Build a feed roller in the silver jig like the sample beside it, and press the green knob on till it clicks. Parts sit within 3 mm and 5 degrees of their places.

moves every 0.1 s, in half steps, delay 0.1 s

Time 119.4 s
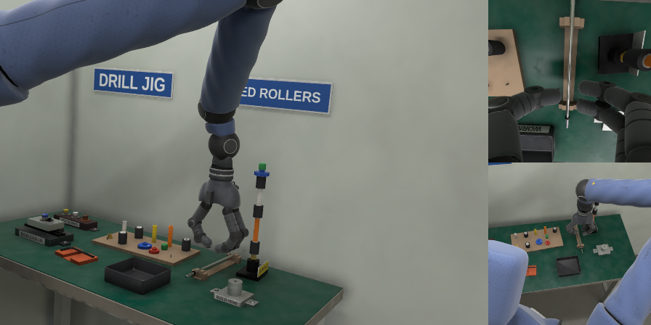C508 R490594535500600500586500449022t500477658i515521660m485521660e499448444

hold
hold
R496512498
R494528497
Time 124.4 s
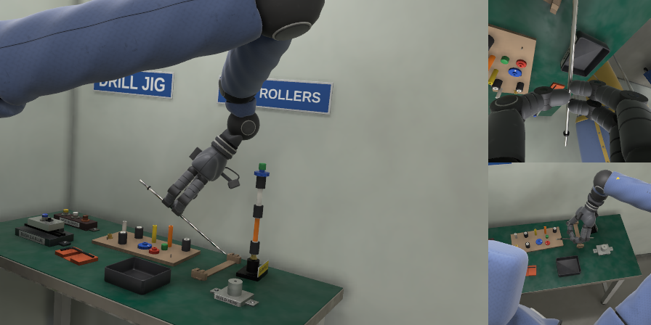C508 R463568523442581495483481403000t500489658i515509659m485509659e508464418

R499490496482530510500
R502490496481530512500
R502490496480530510500
R502492496480530510500
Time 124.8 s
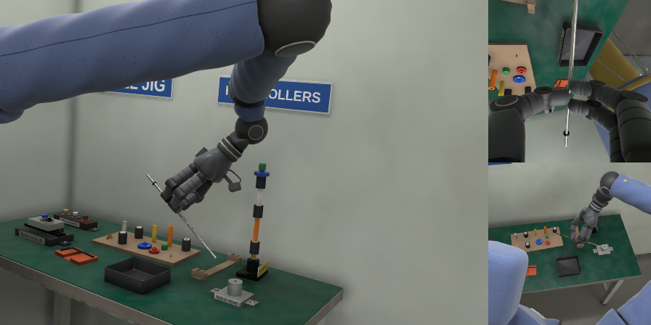C508 R464566522435576498465468412000t500489658i515509659m485509659e510469414

R502494496481530512500
R504494496481530512500
R504494496478530512500
R504494496478528512500
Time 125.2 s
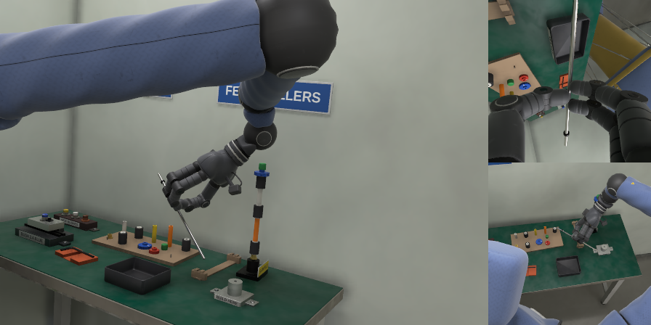C508 R465565521428570503448450430000t500489658i515509659m485509659e512479407

R504496496478528512500i500492496m500492496
R504496496477528513500t500510494i500491495m500491495e504528480
R507496496477526513500
R507496496478526514500
